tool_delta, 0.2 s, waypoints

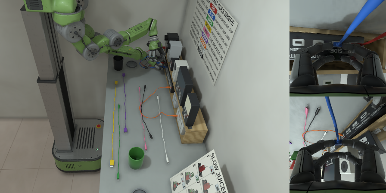R 174 873 1310, 29 88 -37, 78 0 62, 14, tips 18 -13 130, 18 17 131, -18 4 131, -18 -5 131. L 245 1015 1484, 88 44 16, -19 3 98, 19, tips 18 17 131, 18 -18 131, -18 -16 130, -18 16 131. Base. Camera 1070, 6 68 73, 100 -9 0

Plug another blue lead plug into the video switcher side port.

R500500500500500500486t500517489i500474483m500475479r500526479 L505499498504506503498t500500500i500501500m500500500r500500500 B500500500
